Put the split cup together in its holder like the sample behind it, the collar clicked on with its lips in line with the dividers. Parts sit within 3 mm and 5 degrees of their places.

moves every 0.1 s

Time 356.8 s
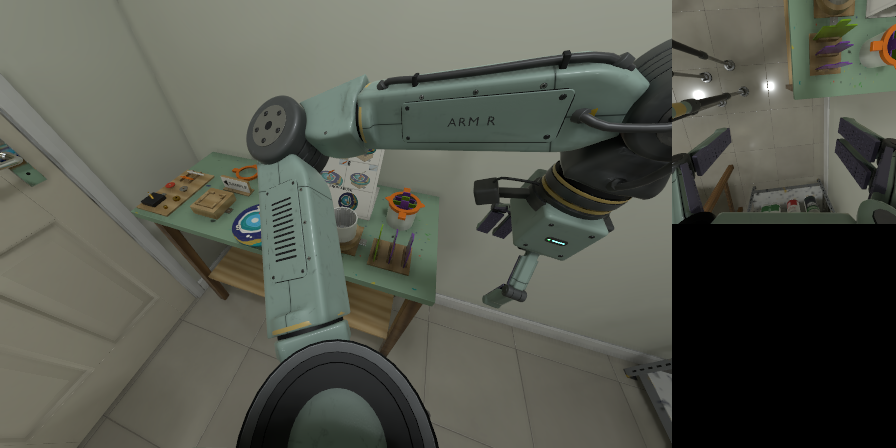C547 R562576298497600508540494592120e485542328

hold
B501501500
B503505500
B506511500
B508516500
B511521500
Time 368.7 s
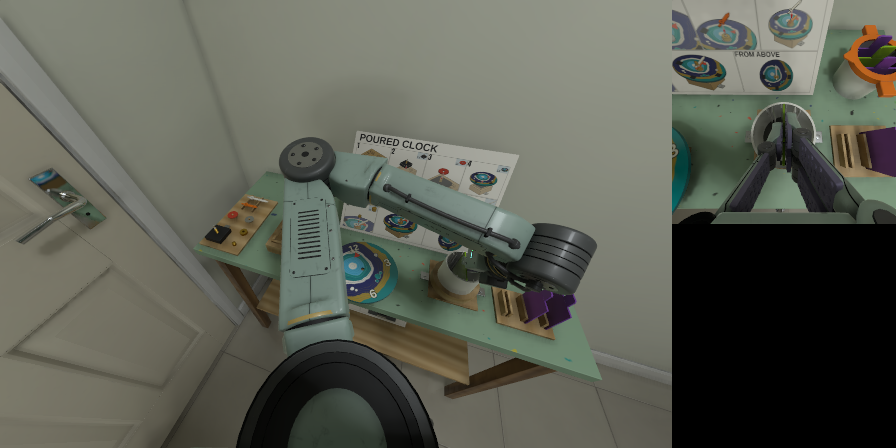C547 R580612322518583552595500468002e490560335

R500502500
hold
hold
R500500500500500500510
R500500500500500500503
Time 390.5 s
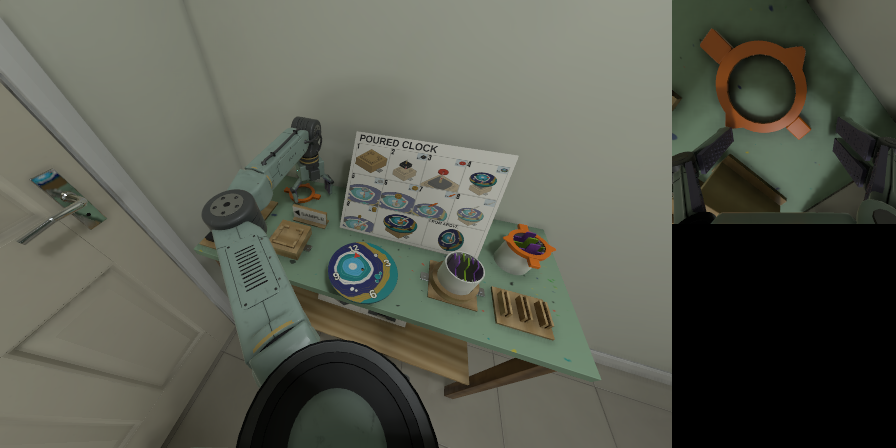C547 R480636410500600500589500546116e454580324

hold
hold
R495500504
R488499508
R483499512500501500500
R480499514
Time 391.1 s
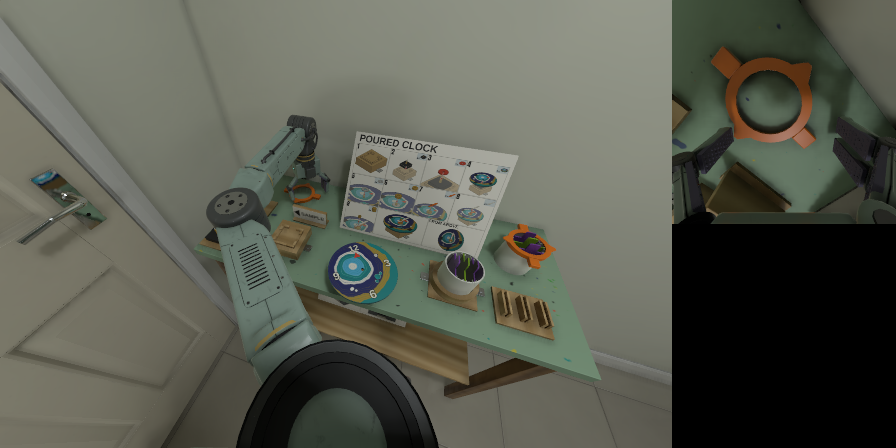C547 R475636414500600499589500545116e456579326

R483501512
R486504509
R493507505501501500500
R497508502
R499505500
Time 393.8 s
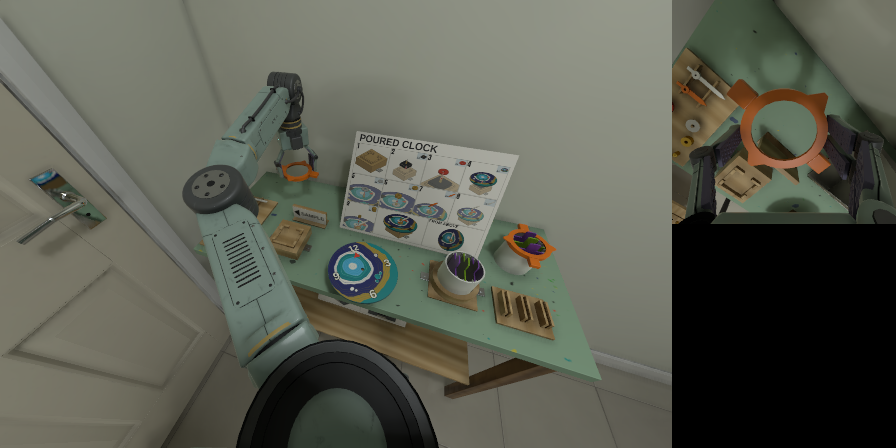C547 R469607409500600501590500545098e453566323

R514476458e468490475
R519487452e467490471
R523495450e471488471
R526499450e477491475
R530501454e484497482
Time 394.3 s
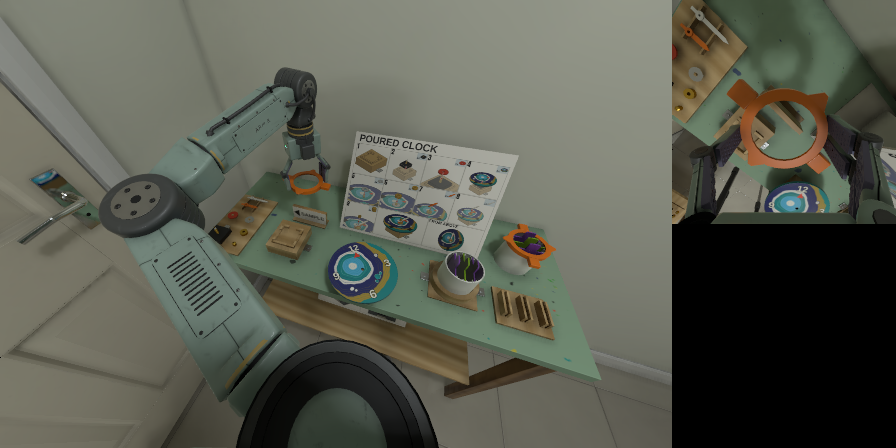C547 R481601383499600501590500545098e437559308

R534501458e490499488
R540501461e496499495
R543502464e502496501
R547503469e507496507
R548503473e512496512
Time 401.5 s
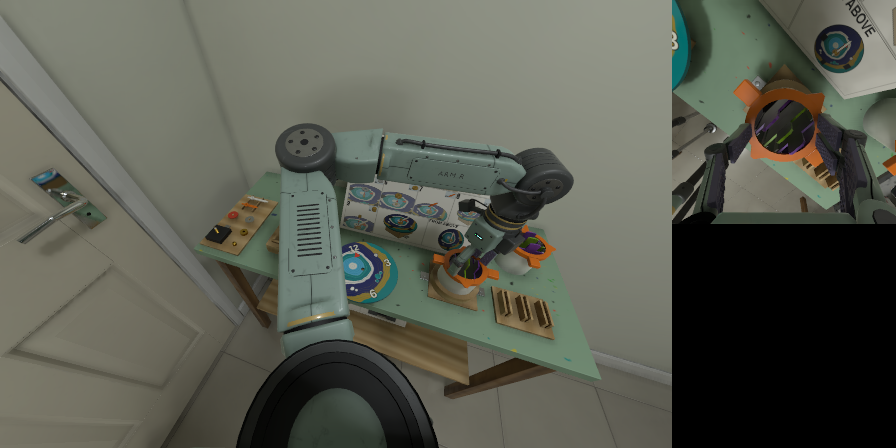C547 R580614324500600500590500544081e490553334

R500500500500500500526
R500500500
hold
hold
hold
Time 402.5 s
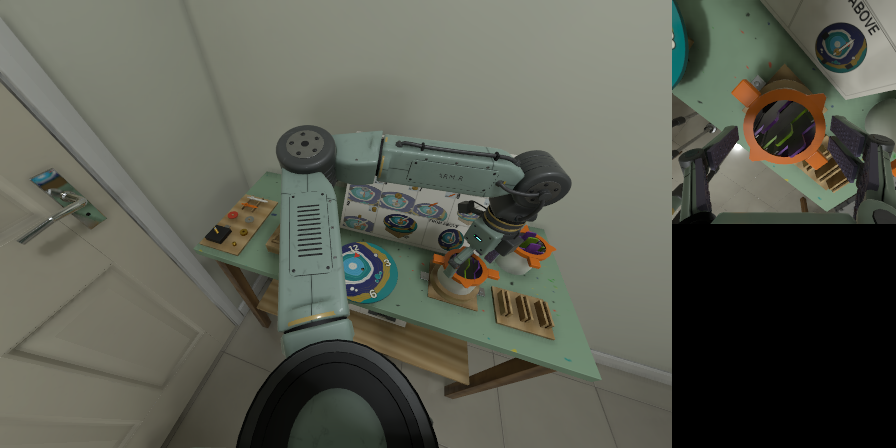C547 R580616324500600500590500544107e490554334

R500507500
hold
hold
R500500500500500500460
R500500500500500500460
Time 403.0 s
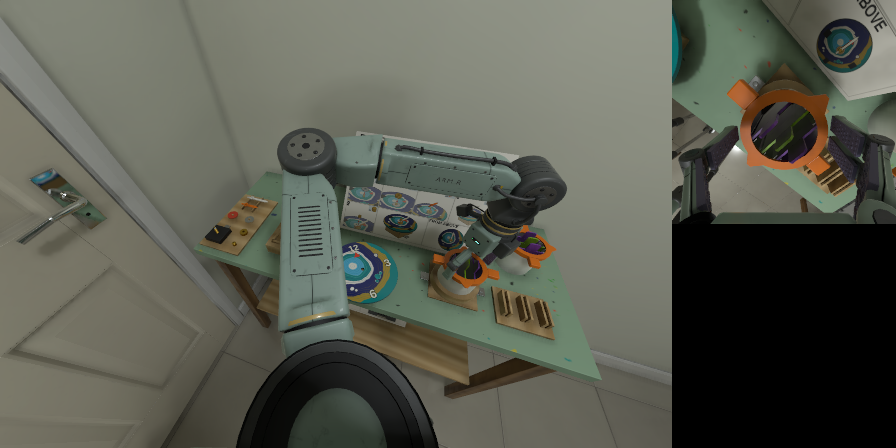C547 R580618324500600500590500544107e490555334

R500500500500500500460
R500500500500500500460
R500500500500500500490
R500501500500500500490
R500501500500500500490
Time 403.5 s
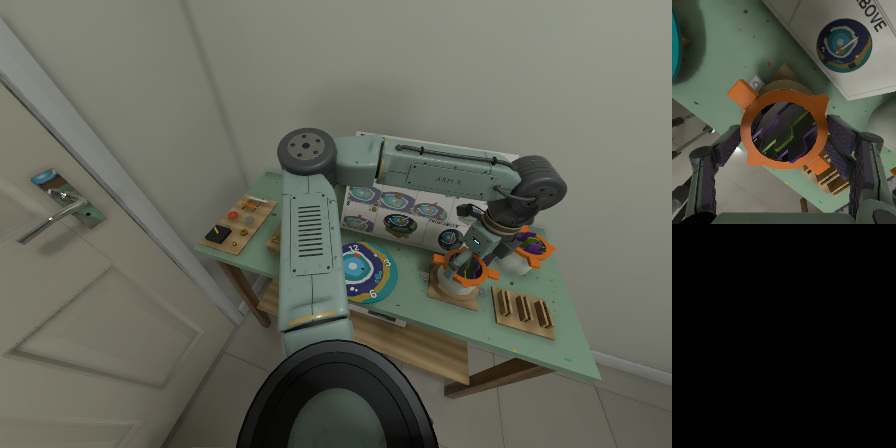C547 R580618324500600500590500544098e490555334

hold
R500500500
R500499500
R500498500
R500496500
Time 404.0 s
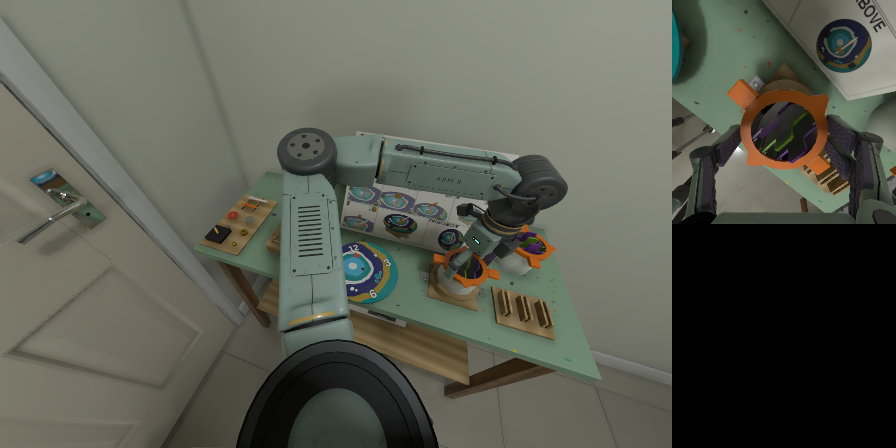C547 R580617323500600500590500544097e490555334

R500496500
hold
R500499500
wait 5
R500501500
R500503500e500497499
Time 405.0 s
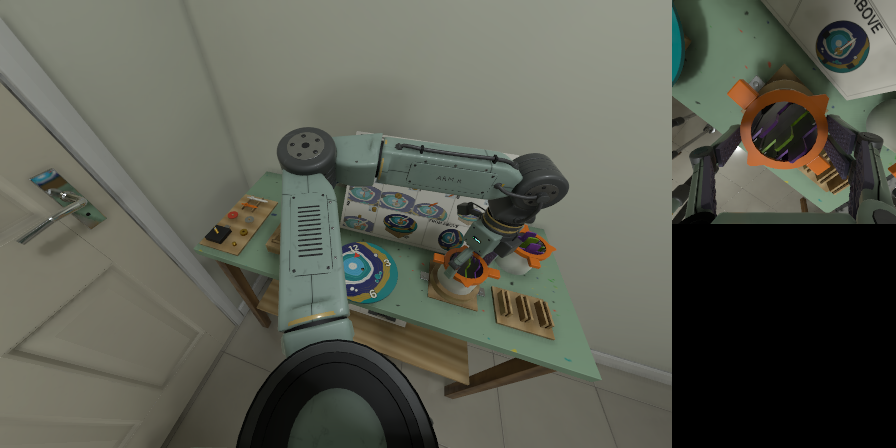C547 R580617324500600500590500544097e490555334

R500504500e500499500
R500502500500500500514e500500500
hold
hold
hold
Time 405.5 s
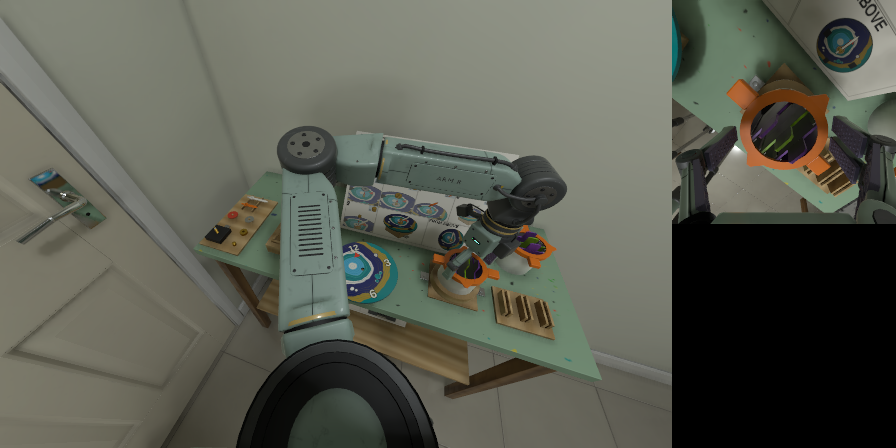C547 R580618324500600500590500544112e490554334

hold
hold
R500499500
R500493500
R500485500
R500477501503500497500
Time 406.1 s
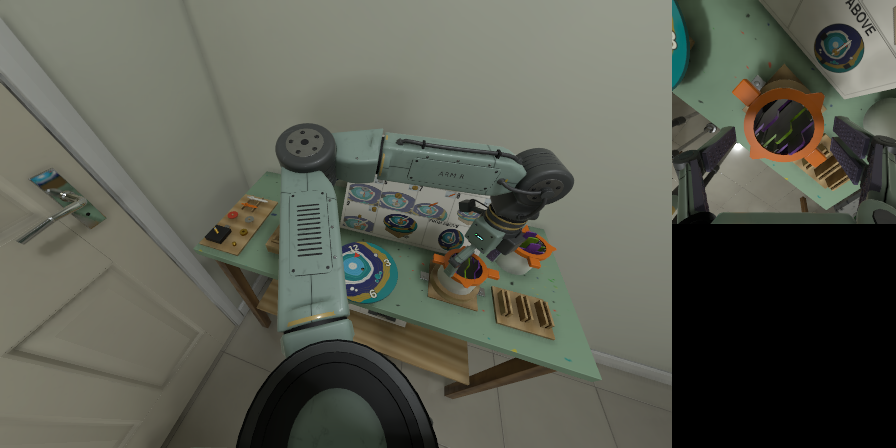C547 R580613324501600501590499544112e490553334

R500471500507500493500
R497468497510500490500e479483490
R494468495511500489500e475491492
R491473491511500488500e474504495
R488478489511500488500e472505494
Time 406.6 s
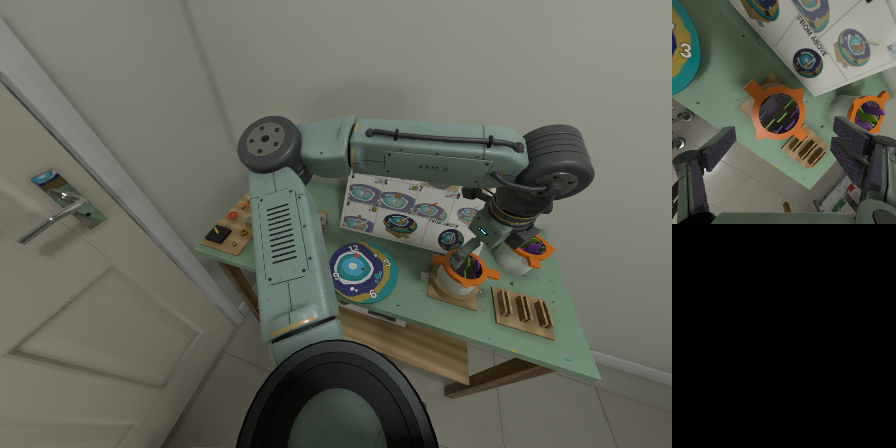C547 R577597321521596520587472541112e479549330

R485480486511500488500
R485481485510500489500
R487485487508500492500
R491490491506500495500
R495495495503500497500
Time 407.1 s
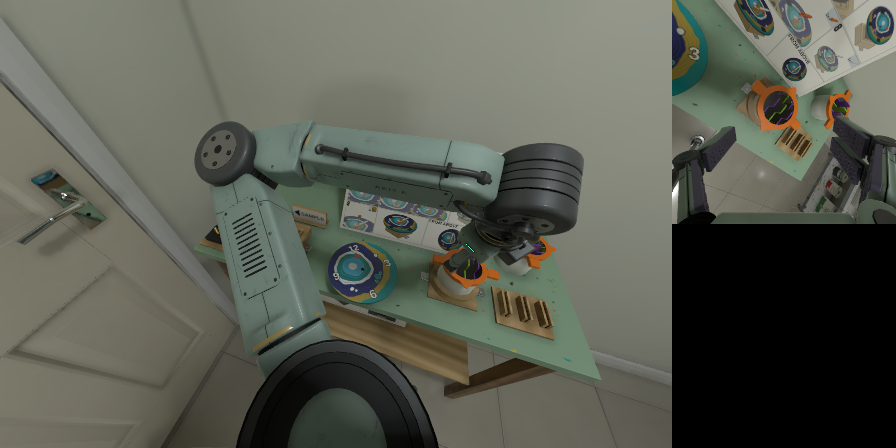C547 R570589314536587535581453535112e465549325

hold
hold
hold
hold
hold
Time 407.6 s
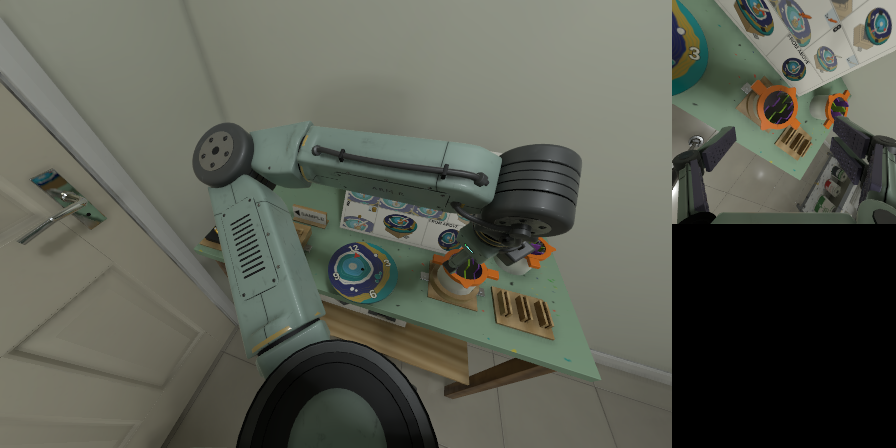C547 R570589314536587535581452535112e465549325

hold
hold
hold
hold
hold
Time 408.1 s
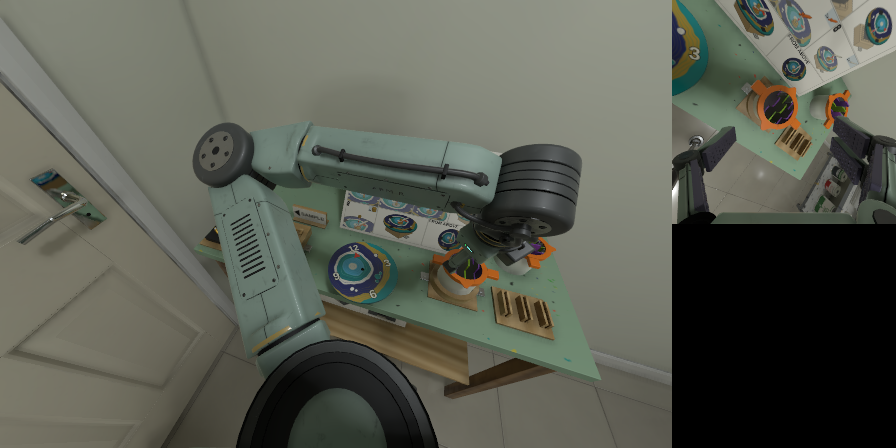C547 R570589314536587535581453535112e465549325

done
